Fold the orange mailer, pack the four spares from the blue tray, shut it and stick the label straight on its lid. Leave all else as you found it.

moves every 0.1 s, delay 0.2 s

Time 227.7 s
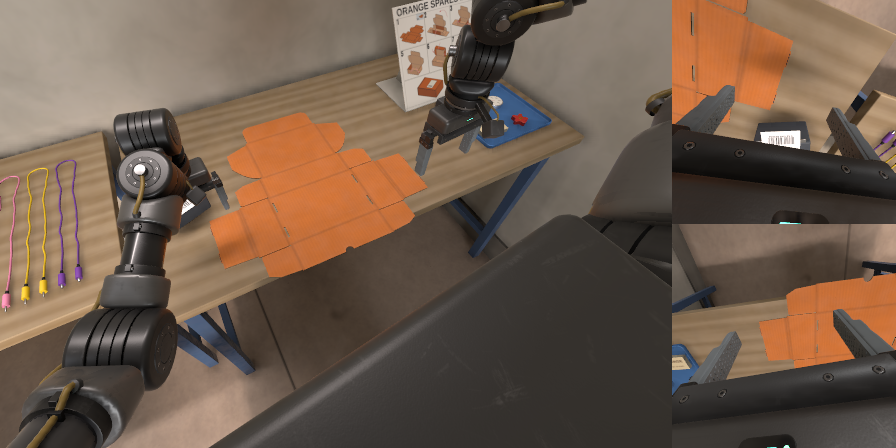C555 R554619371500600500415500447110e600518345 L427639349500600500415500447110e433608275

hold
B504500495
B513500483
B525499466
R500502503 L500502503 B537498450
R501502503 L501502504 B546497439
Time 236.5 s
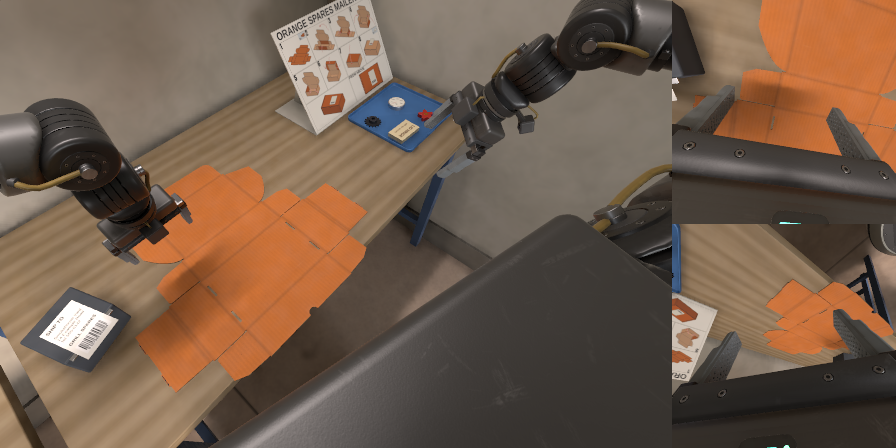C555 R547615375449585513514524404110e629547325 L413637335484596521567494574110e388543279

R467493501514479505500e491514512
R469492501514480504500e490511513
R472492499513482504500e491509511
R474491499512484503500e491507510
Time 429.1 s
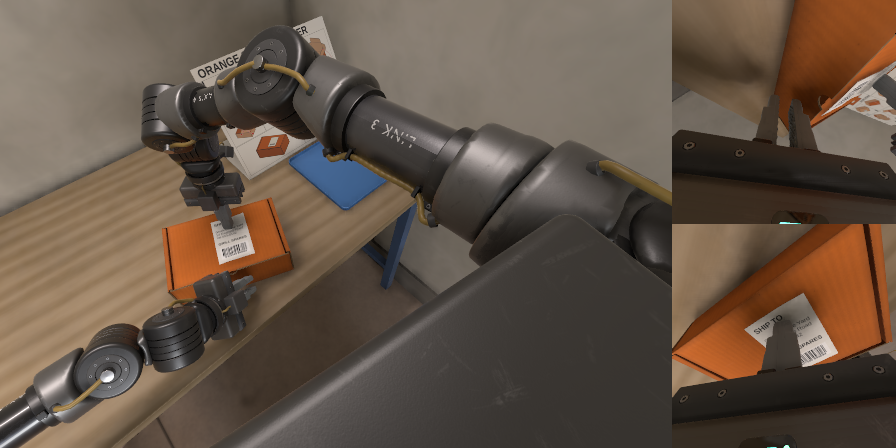C555 R438652353506599484600494502000e486557338 L454661323527566570473435571013e380614235

R510505475
R513506468
R513506467
R512506468
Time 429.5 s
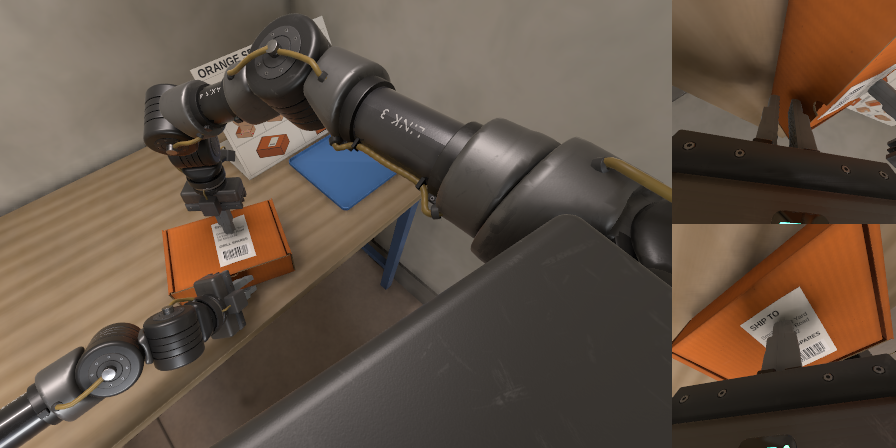C555 R440652349505599485600495502000e490555341 L454661323527566570473436571012e380614235

R512505468 L498499503500500500503
R511505471 L498499503500499500503
R509505477 L498499503500499500503
R506505485
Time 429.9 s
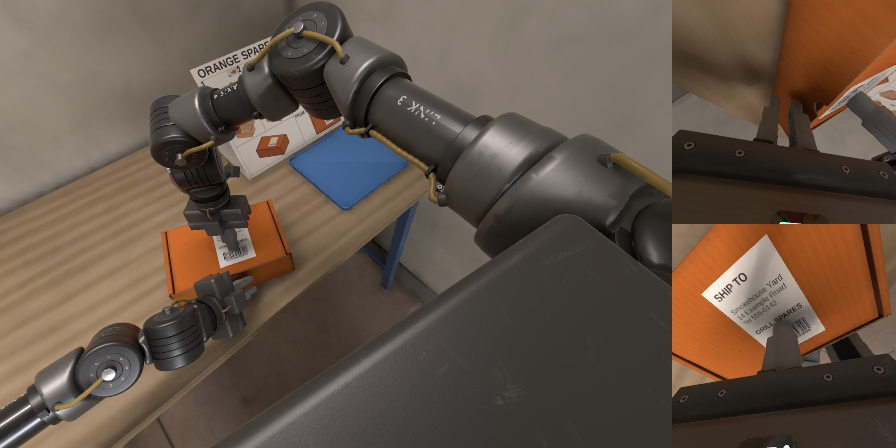C555 R444652338505599485600495502000e495554346 L454661322527567570473436572012e380614235

R504505491 L499498503501500500500
hold
hold
hold
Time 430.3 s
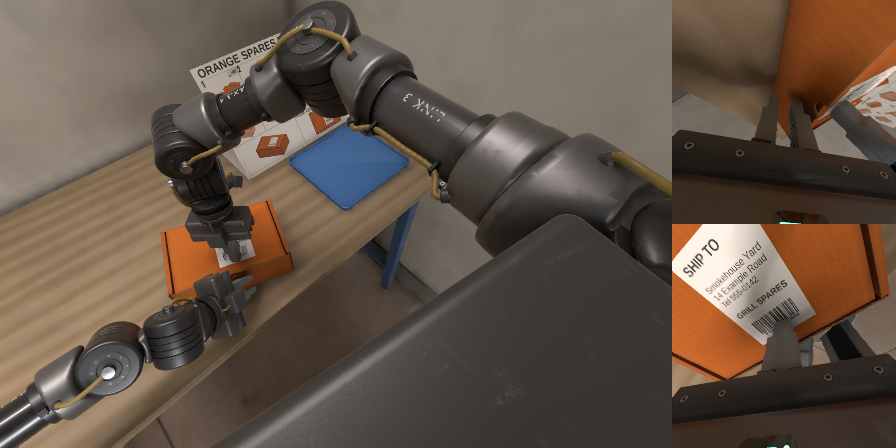C555 R446653333505599485600495502000e497554347 L454661322527567569473436572014e380614235

hold
hold
R502495497 L502490496
R503484498499500499510 L503481488501500500513
R506470503500500500509 L498470478
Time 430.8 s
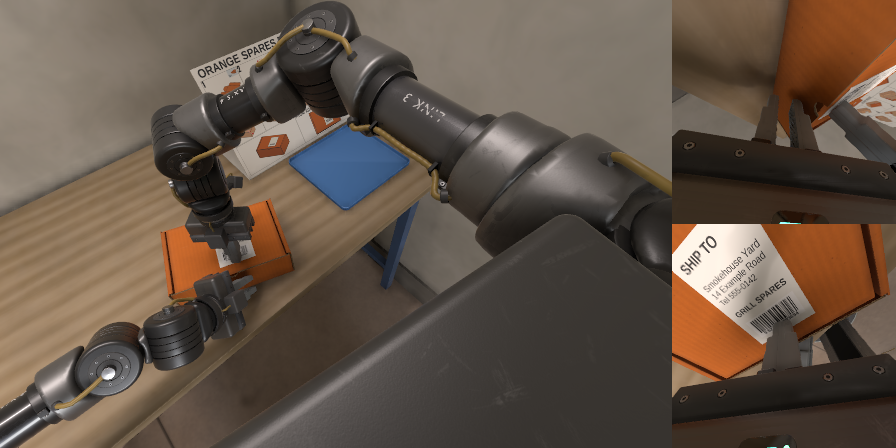C555 R447652332506599485600495502000e497554347 L454661322527567569473436572014e380614235

R512462507500500500529 L489463474500500500530e477477496
R522465514 L478459475e469465497
R531472521499500500537 L471461479500500500518e467459495
R536478525 L472469484
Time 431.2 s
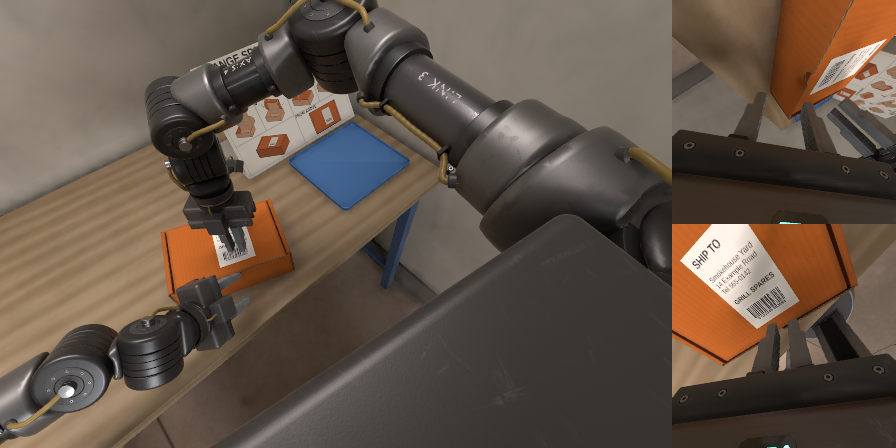C555 R450640334506599485600494502019e500547350 L451648314527566570473435571048e375609234

R535479523500500500519e535480514 L480477489
R529483518e529483510 L489487493
R521487513 L496495497
R511494508
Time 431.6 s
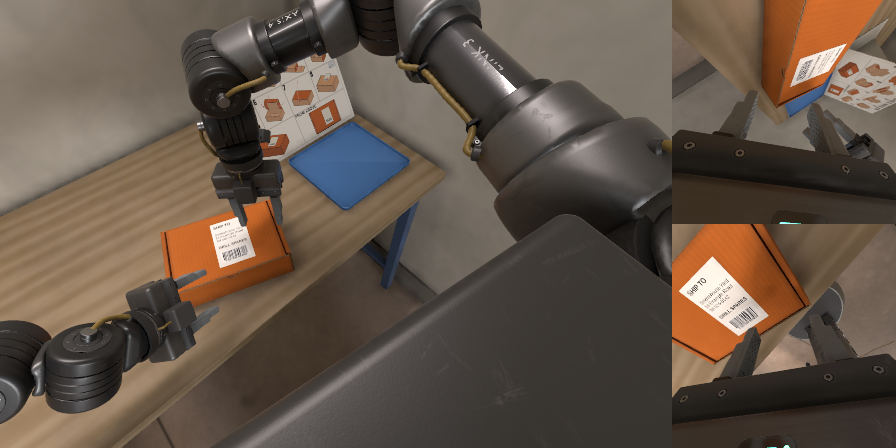C555 R464631343506599484600495502060e515539356 L441636307527566570473435571059e363595230

R503498503
hold
hold
hold
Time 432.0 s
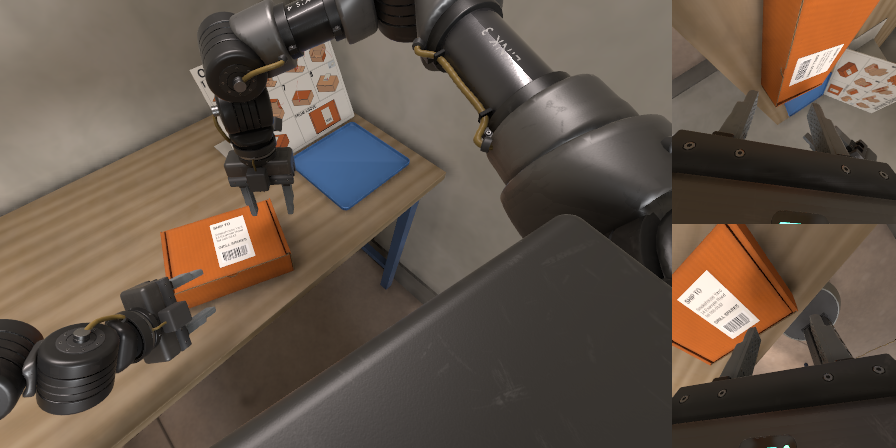C555 R468629346506599484600495502060e521535358 L441636307527566570473436571059e362594230

R501500500
hold
hold
hold
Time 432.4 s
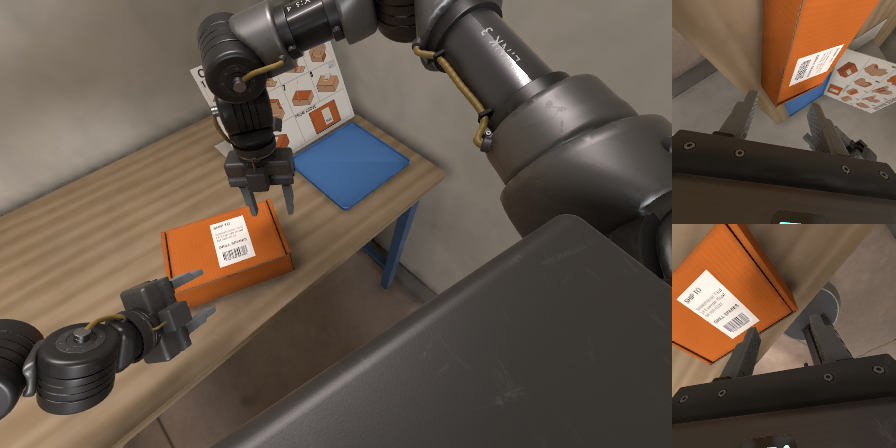C555 R468629346506599484600494502060e521536358 L441636307527566570473436571059e362594231

hold
hold
hold
hold
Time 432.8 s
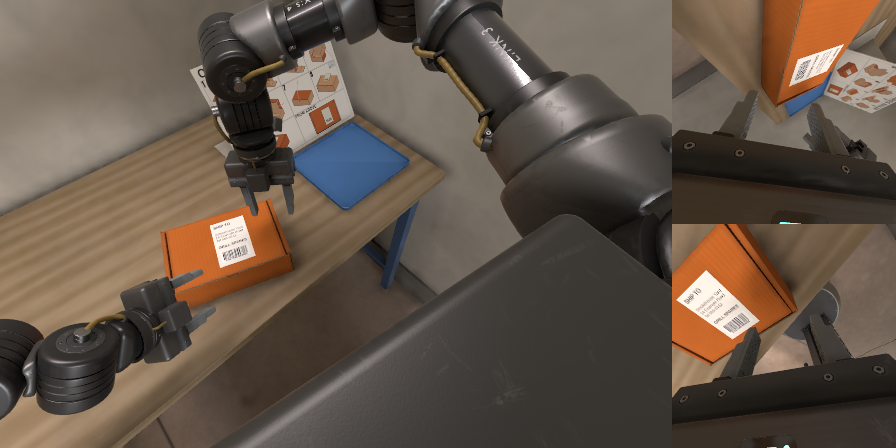C555 R468629346506599484600494502060e521536358 L441636307527566570473436571059e362594231

hold
hold
hold
hold
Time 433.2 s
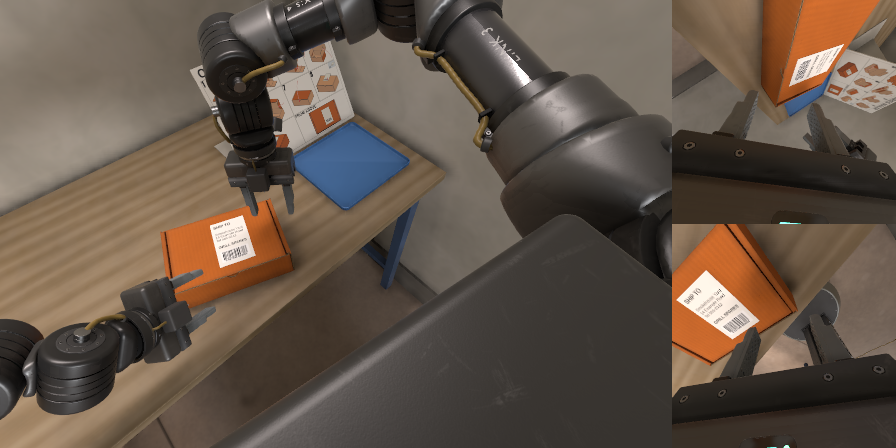C555 R468629346506599484600494502060e521536358 L441636307527566570473436571059e362594231

done
